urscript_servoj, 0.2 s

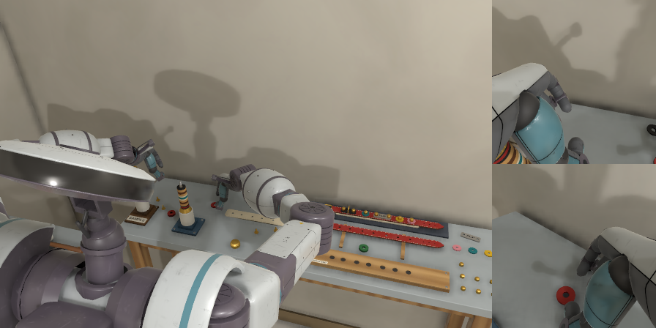R joints 90 14 -89 60 77 -32 35, 886 139 841, -13 41 -90, 94 33 1, 29, tips 24 24 133, 25 92 135, 9 54 92. L joints 118 57 -117 96 52 -40 101, 845 336 982, 21 -37 -90, -86 -50 1, 28, tips 24 -24 133, 25 -92 135, 9 -54 92. Torso joints 498. Camera -344 -437 1934, 78 28 -57, 29 -95 -7
servoj([1.5743, 0.2527, -1.5539, 1.0435, 1.3459, -0.5647, 0.6023]) # right
rq_move(193) # right
set_thumb([0.024, 0.024, 0.133]) # right
set_index([0.025, 0.092, 0.135]) # right
set_middle([0.009, 0.054, 0.092]) # right
servoj([2.0655, 1.0018, -2.0395, 1.6726, 0.9018, -0.6979, 1.7604]) # left
rq_move(194) # left
set_thumb([0.024, -0.024, 0.133]) # left
set_index([0.025, -0.092, 0.135]) # left
set_middle([0.009, -0.054, 0.092]) # left
set_torso([0.498])

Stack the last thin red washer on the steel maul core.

servoj([1.5714, 0.2481, -1.5560, 1.0416, 1.3385, -0.5614, 0.6091]) # right
rq_move(195) # right
set_thumb([0.024, 0.026, 0.133]) # right
set_index([0.025, 0.091, 0.135]) # right
set_thumb([0.024, -0.024, 0.134]) # left
